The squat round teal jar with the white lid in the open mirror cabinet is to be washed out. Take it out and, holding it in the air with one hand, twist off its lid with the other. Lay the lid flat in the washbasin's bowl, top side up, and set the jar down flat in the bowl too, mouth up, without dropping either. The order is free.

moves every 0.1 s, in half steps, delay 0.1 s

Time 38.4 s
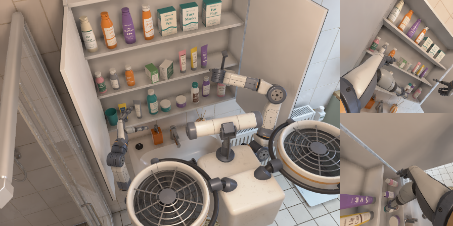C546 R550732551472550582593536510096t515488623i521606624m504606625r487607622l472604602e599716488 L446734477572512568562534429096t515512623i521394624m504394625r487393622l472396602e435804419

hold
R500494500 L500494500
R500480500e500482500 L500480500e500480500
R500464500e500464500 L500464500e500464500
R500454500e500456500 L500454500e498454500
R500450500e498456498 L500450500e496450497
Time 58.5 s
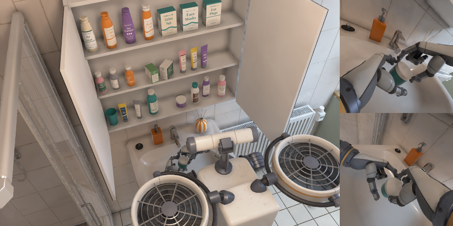C546 R498878519480597490434494575036t515513624i516584625m506545563r490543556l478542551e580858479 L493884515582542540544501410087t515505624i523403625m506402625r490460563l478460556e444840415

R498500500480598488500e452488520 Lt500499500r500500502l500500503
R500498502484586489500e447484523
R500498502487570492500e449486511 Lr500499501l501500501
R500498500492540497500 Lr500499501l501500501
hold
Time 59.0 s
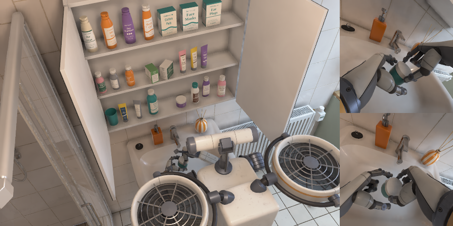C546 R497878519480598491497508600036t515513624i516584625m506545563r490543556l478542551e568855481 L493884515582542540544501410086t515504624i523403625m506403625r490460566l479460559e444840415

R500500500498502500500
R500500500
hold
Rt505543487 Lt500494500i500507500m500506500
L504502503t500488500i500513500m500512500
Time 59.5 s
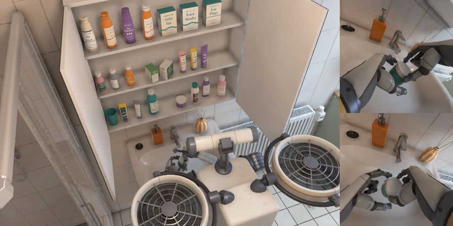C546 R497878519480598491498509600036t515513624i516584625m506545563r490543556l478542551e568855481 L493884515582542540544501410083t515502624i523404625m506404625r490460566l479460559e444840415

L507504505t500488500i500512500m500512500
L507506507t500488500i500512500m500512500
L507506505t500489500i500499500m500512500
L506506503t500501500i501500500m500505500
L504504503t500484499i500508500m500505499r500500499l500500499
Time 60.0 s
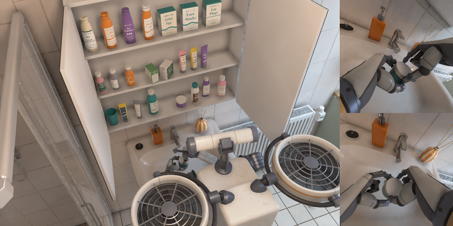C546 R498878519480598491498509600036t515513624i515584625m506545563r490543556l478542551e568855481 L494885517582542540544500410060t516491625i524415625m506418626r490460566l479460559e445842417

Lt501466493i499518498m500514496r500500497l500500497
Lt502453486i498523496m500520494
Lr500500497
Lt503453486i498524496m499523494r500500497l501499498
Ll501499498
R498498500500500500500 Lt502453485r500500497l501499498
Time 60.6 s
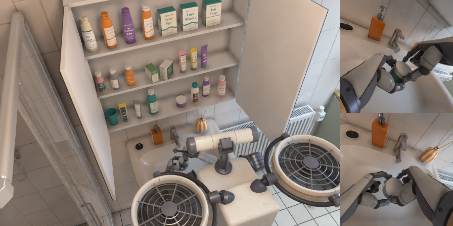C546 R498878519480598491498509600036t515513624i515584625m506545563r490543556l478542551e568855481 L495885517582542540544500410055t516489625i524418625m506419625r490460561l479460555e445842417

Lm500522494r500500497l500500498
hold
Lr500499497l500500498
hold
hold
R500498498502492502500 L502500500500502500500r500499499l500499499
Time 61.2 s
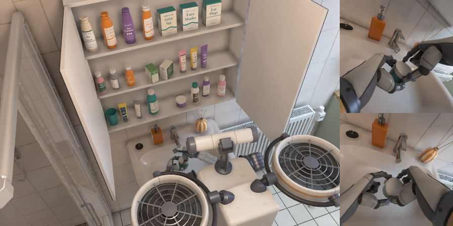C546 R497878519480598491498509600036t515513624i515584625m506545563r490543556l478542551e568855481 L494885517582542540544500410055t516489625i524418625m506419625r490459557l479459552e445842417

R500498498504482503500
R500498500504474503500 L502502500498504500500
R500498500504470503500 L502502502498506498500r499499499
R500498500508460503500t500542487 L502500502498510498500
R500498498511448506500e552494526 L502500502498512500500
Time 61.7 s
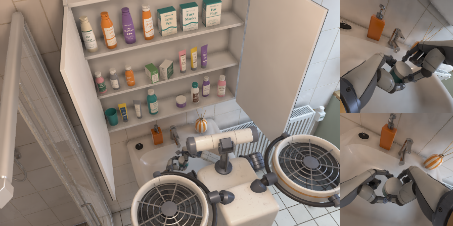C546 R498878519481598491474504597035t522514625i513584625m506545563r490543556l478542551e575855484 L494885517583541537541499409055t516489625i524418625m506419625r490458556l478458551e444840419

R500498498515426509500t494541487 L502500502498516500500
R500498498517406509500 L502502502496520497500
R500498500518400511500 L501500504494522497500
R502498500520400512500 L499502504494522497500
R502496500520406512500 L500500502494520497500t509454485
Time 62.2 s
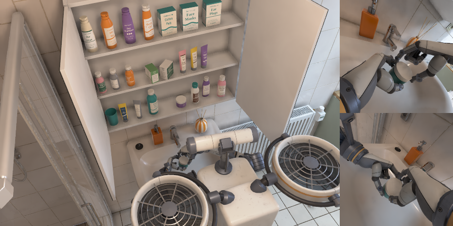C546 R498878519482598491412488547036t513513624i515584625m506545563r490543556l478542551e592847496 L495885517589541521524496403055t511489624i525419626m507418625r490458556l478458551e439835427

R500496502518410513500 L500500502496516499500
R500494502516414513500 L500500502496516499500
R500494502516414511500 L502500502496518497500t508453485i497524495
R500494500518412511500t505542487 L502500502496518497500
R498494500518406511500 L502500502496518497500
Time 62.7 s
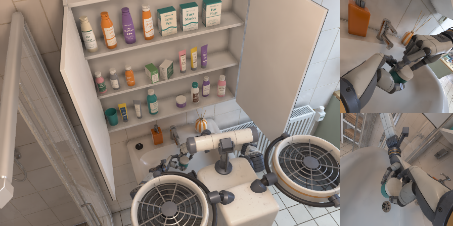C546 R498877520481598491408479467036t513513624i516584625m506545563r490543556l478542551e587837506 L495885517591541505509492401055t516489625i524418626m506419625r490458556l478458551e438832435

R498492498518400511500 L500500502496518497500
R500492498518398511500e404448523 L499500504496520497500
R500492500518400511500e399438516 L499502504496520497500
R502490500518412511500 L499502504496516497500
R502492500515432507500 L498502502496512499500
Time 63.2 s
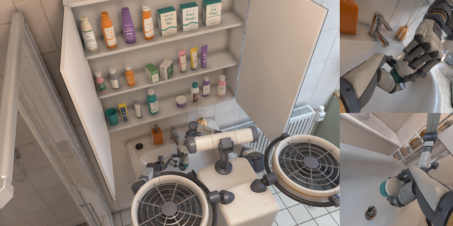C546 R498875520479597491471485405036t513513624i516584625m506545563r490543556l478542551e563824511 L495886517591538487491489401055t517489625i524418626m506419625r490458556l478458551e440832443

R502498500508464501500
R502500500502488500500 L500498500500502500500
R502502500
Rt505542487
R500498500 L500500500
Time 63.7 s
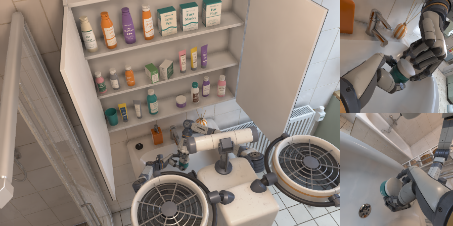C546 R498875520480598490487488402036t514513624i516584625m506545563r490543556l478542551e557821510 L494886517591538484488488401055t517489625i524418626m506419625r490458556l478458551e440831444

R502486500 L500506500
R509476504 L498514500t502453485
R526470511500504500500 L492518499
R542472516500514498500 L487518496
R549484519499534494500 L484514497502498502500
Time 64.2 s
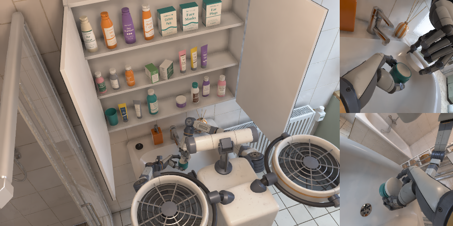C546 R503869522480598492482488402036t514513624i516584625m506545563r490543556l478542551e565822513 L493889517591538484488488401055t514489624i524418626m506418625r490458556l478458551e441833445

R549498519497550491500 L484510499501498506500
R543508520496556491500t506542487 L484508501500498510500
R535518519496556491500 L486506501502496511500
R530526516498556489500e569514490 L487508504502496511500
R526532515498556489500 L487508506502496511500
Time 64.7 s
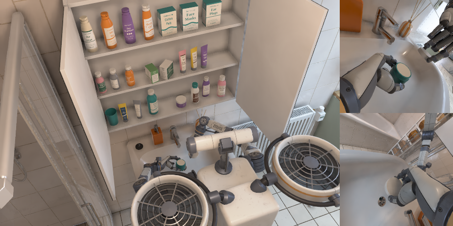C546 R515872527486599498436490424036t516513624i516584625m506545563r490543556l478542551e587827512 L489892517588546487492489401055t514489624i524418626m506418625r490458556l478458551e440832444

R518538513497556491500 L490508508504496511500
R512546514497556491500 L491510506504496511500
R508552512497556491500 L493512507504496513500t506453485
R503556509497556491500 L492514509504496513500
R499560508498556489500 L494516509506496513500
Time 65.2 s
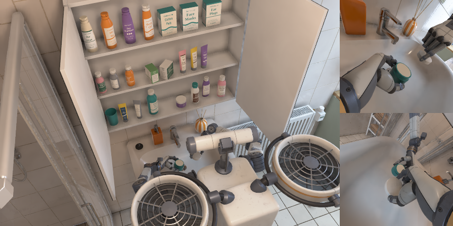C546 R518885531494600501406495466036t516513624i516584625m506545563r490543556l478542551e598833507 L486896519583556492496492400055t515489624i524418626m506419625r490458556l478458551e440831444

R495566507498558489500 L495520507506496513500
R491568504499556492500 L497524506506496511500
R487572502499556492500 L497528506506496513500
R484572501497556491500 L497532506506496513500
R482574499497552491500 L495536503506496511500
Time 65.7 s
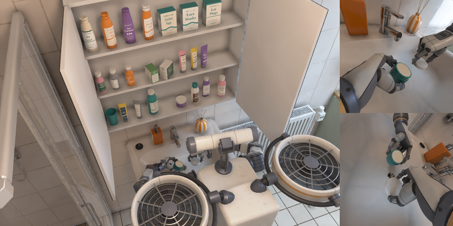C546 R516904532503600499402504518036t516513624i516584625m506545562r490543556l478542551e596840501 L485903521576565499501497400055t515489625i524418626m506419625r490458556l478458551e442834444

R480568496499532494500 L498536502504496509500
R484554497 L500532500
R490540498 L500524502502500502500
R494524499 L500516500
R496510497
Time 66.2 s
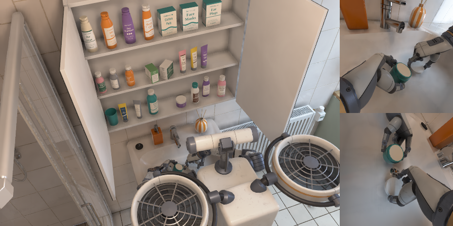C546 R513917532506600498405506531036t516513624i516584625m506545562r490543556l478542551e589846498 L485911522573569501502500400055t515489625i524418626m506419625r490458556l478458551e446838444

hold
Rt502543487
hold
hold
hold
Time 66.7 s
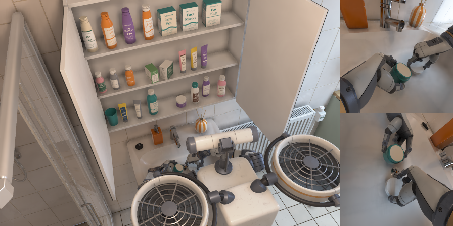C546 R512917531506600498405506531036t515513624i516584625m506545562r490543556l478542551e589846498 L485911522573569501502500400055t515489625i524418626m506419625r490458556l478458551e446839444

R500504500 L498502500
R500508500 L498508500
R500510500 L500512500
R500512500 L502510500
R500512500 L502510500
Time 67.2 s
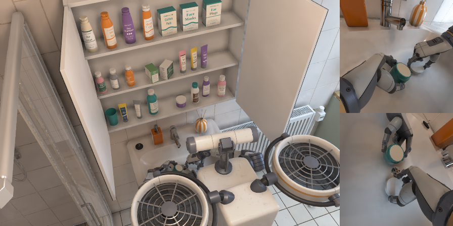C546 R513919532506600498405506531036t515513624i516584625m506545562r490543556l478542551e588846497 L484913522573569501502500400055t515489625i524418626m506419625r490458556l478458551e447840445

R498512500 L500512500
R500512500 L498512500
R500510500 L500510500
R500500500 L500498500
Rt504543487i505454485
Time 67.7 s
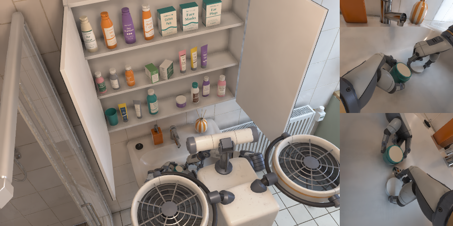C546 R512921531506600498405506531036t515513624i516584625m506545562r490543556l478542551e587847497 L485915521573569501502500400055t515489625i524418626m506419625r490458556l478458551e449841446

Ri505452485
hold
R502500500
hold
hold
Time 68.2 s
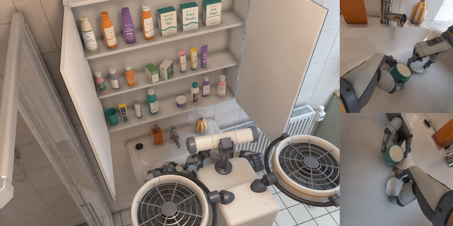C546 R512921532506600498405506531036t515513624i515584625m506545562r490543556l478542551e587847497 L484915522573569501502500400055t515489625i524418626m506419625r490458556l478458551e449841446

L500500500
hold
R500502500
L500500500
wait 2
Rt502531493i503465492 L500502500t504457488i498522496m499520495
Rt501509499i501489499 L500504502t503465492i499518497m499516497r500499499l500500499
Rt500499500i500502500 L500508502t502471495i499515498m500513498
Rt500497500i501504500 L500510502500498500500t502476496i499513498m500511498
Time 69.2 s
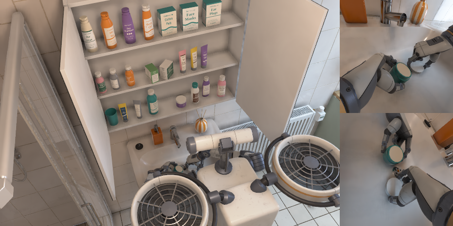C546 R512921532506600498405506531038t515511624i515584625m506545562r490543556l478542551e587847497 L484916522573569501502500400056t515489625i524418625m505418625r490457556l478458551e450842446

Rt500495500i501505500m500500501 L500510500t502479497i499511499m500510498
Rt500487499i500512500m500499505r500499502l500500503 L496508499500500502500t502481498i499510499m500509499
Rt500490500i500513500m500499506r500498506l500499504 L492508499501500506500t501482498i500509499m500508499
Rt500495500i500511500m500500506r500498504l501498506 L494508499501500508500t500483498i500508499m500507499
Rt500501500i500505499m500500506r500498506l501499503 L494508499499500506500t500484499m500506499
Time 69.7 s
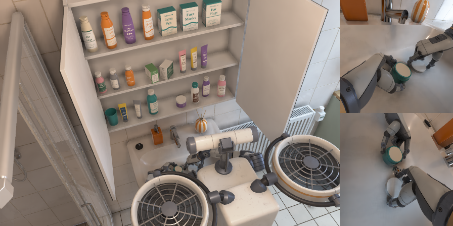C546 R512921532506600498405506531057t515499624i515598625m506544568r490541559l478541554e587847497 L483918522571570502503500400057t516490624i524418625m506419626r490457555l478458550e450842447

R500500500m500499505r500499505 L494508501499500506500t500485499
Rt500502500i500499500m500499504l500500502 L494508501499500506500i499508500
Ri500497501 L492506501501500506500t500486499
Ri500496501r500500501 L492508499501500506500m500505499
Ri500496500r500500501l501500501 L500500500500500500500i499507500
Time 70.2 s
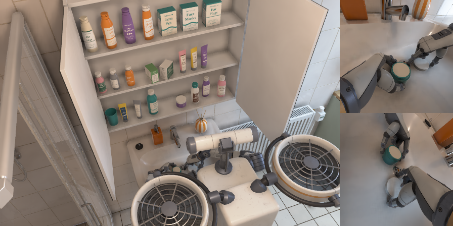C546 R512921531506600498405506531054t515502624i515599625m506543574r490540565l478540558e587847497 L482920522568574502503500400056t517490625i525417625m506419626r490457555l478458550e450842447

Ri500497500 Lt498486499
hold
Rl500499501
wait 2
R500498500t500498500i500500501 Lt500487499
R502488500t500494500i500506500 Lt500494500i499504500m500502500
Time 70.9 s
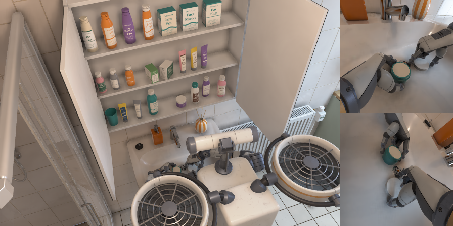C546 R512921532506600498405506531053t515502624i515596625m506543574r490540566l478539559e587847497 L482919522568573502503500400056t516489625i525417626m506419626r490457555l478458550e450842447

R502472500i500505500 Lt500501500i500499500m500499500
R506450499498500498500t500496500i500501500 Lt500502500i500498500m500498500
R513432498497500493500i500497500 Lt500504500i500496500m500496500
R524418500495500483500 Lt500511500i500489500m500488500r500502502l501501502
R532410502492500474500 L500498500t499509500i499491500r500501503l501502505
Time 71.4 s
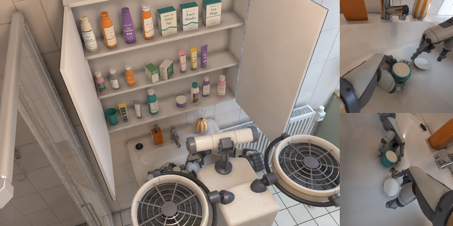C546 R515909531510599497406510531060t515496624i515598626m506543574r490540566l478539559e593842500 L482920522568573502503500400063t516493625i525413626m506416626r490457555l478458550e450842447

R538416501491500472500 L494486501i499495500r500502507l500501504
R543426500490500474500 L486470499r500500505l501502504
R536444500492500478500 L474452499r500501503l501501504
R528460501493500482500 L464434498r500500502l501501504
R516480499 L456416498t500499500r500500502
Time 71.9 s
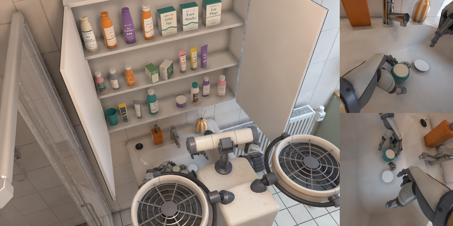C546 R525889531531595490410532530060t515496624i515598625m506543574r490540566l478539559e594834507 L478912522568573502503500400080t515501625i524406626m506406626r490459562l479461557e443835444

R506494499499498496500 L451404499r500500502
L454402498r500500502l500500501
L462410497
L474428497
L484446499r500501501
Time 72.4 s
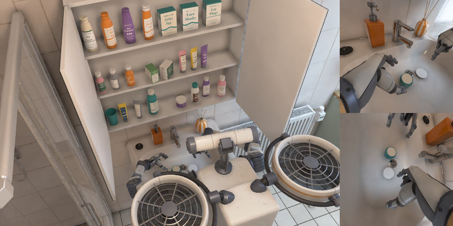C546 R527887531534593489411536529060t515496624i515598625m506543574r490540566l478539559e594833508 L466887522568574502503500400079t515500625i524406626m506406626r490459565l478461559e432819438

L492472501
hold
L500500500
hold
hold
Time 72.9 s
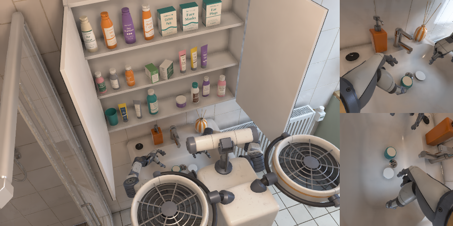C546 R527887531534593489411536529060t515496624i515598625m506543574r490540566l478539559e594833508 L465882521568574502503500400079t515500625i524406626m506406626r490460566l478461559e431817437

hold
hold
hold
hold
hold
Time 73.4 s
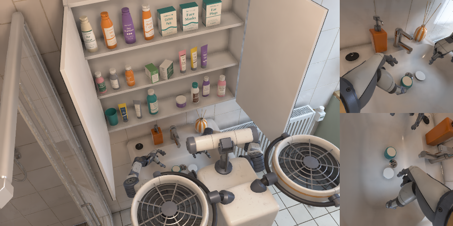C546 R527887531534593489411536529060t515496624i515598625m506543574r490540566l478539559e594833508 L465882521568573502503500400079t515500625i524406626m506406626r490460566l478461559e431817437

done
